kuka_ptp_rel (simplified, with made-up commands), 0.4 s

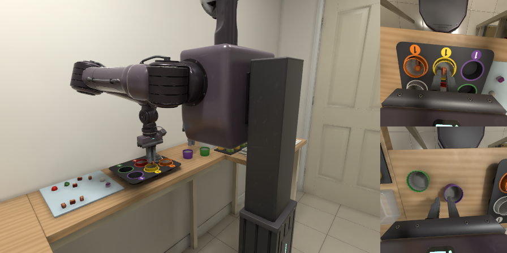R joints 101 58 -117 106 -68 3 136, 452 -271 77, 0 7 -100, -2 100 7, 18. L joints 95 16 -109 98 -72 2 169, 434 26 75, 0 0 -100, 3 100 0, 11. Torso joints 790. Base. Camera -316 565 442, 66 -71 -23, -74 -68 -2

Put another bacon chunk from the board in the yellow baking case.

R: PTP_REL {A1 -0.06, A2 -0.27, A3 0.16, A4 0.15, A5 -0.06, A6 -0.04, A7 0.43}
L: PTP_REL {A1 -0.05, A2 0.41, A3 -0.11, A4 0.17, A5 0.10, A6 -0.11, A7 -0.25}
L: GRIP(10.6)
